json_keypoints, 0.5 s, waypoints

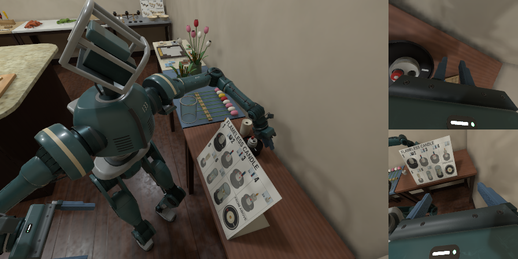R 289 -298 335, 56 68 -48, 78 -63 2, 110. L 522 478 105, 52 7 -85, 78 -45 44, 29. Base. Camera 591 -271 817, -44 59 -68, 80 60 1
{"right": {"points": [221.5, -379.8, 392.3, 238.0, -257.4, 334.1, 339.2, -339.0, 336.4]}, "left": {"points": [459.1, 470.3, 207.3, 540.7, 467.5, 116.1, 503.1, 489.5, 94.7]}, "base": [0.0, 0.0, 0.000]}

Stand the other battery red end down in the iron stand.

{"right": {"points": [221.4, -379.8, 392.5, 237.9, -257.5, 334.3, 339.1, -339.1, 336.6]}, "left": {"points": [507.6, 442.3, 202.9, 535.8, 413.2, 87.4, 489.9, 428.1, 82.6]}, "base": [0.1, 0.0, 0.000]}
